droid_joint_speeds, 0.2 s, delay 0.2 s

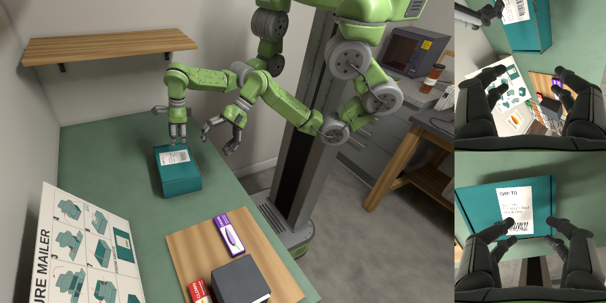R joints -14 -13 85 37 132 130 -113, 527 -93 965, 10 0 -100, -18 -98 -2, 51, tips 18 -33 146, 18 34 147, -18 33 147, -18 -32 147. L joints -40 -52 74 100 6 -111 50, 431 68 1025, 65 10 -75, -73 33 -59, 79, tips 18 48 147, 18 -48 147, -18 -48 146, -18 47 146. Torso joints 746. Base. Camera 714 686 1550, -37 -68 -64, -90 44 4

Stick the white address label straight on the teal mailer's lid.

[0.11, -0.10, 0.08, 0.15, -0.01, -0.04, 0.03, 0.28, 0.000, -0.014, 0.000, 0.000, 0.012, 0.001, 0.000, 0.012, 0.000, 0.000, -0.013, 0.000, 0.00, 0.00, 0.00, 0.00, 0.00, 0.00, 0.00, 0.37, 0.000, 0.000, 0.000, 0.000, 0.000, 0.000, 0.000, 0.000, 0.000, 0.000, 0.000, 0.000, 0.000, 0.000, 0.000, 0.00]
